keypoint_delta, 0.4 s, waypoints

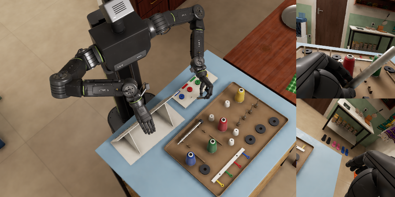R -144 1336 713, 0 100 0, 50 0 -87, 81, tips 13 -10 103, 18 89 104, 3 90 105, -11 90 102, -24 88 86. L 143 1628 1016, -33 61 -72, -87 10 48, 8, tips 12 -29 105, 20 -50 105, 4 -50 105, -9 -36 47, -18 -35 43. Base. Camera 1763, -9 84 53, 99 11 0

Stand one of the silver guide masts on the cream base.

R500500500499500500499500500 L526545635505403446493407460t502481493i499509497m500509495r500500500l500500500 B500500500
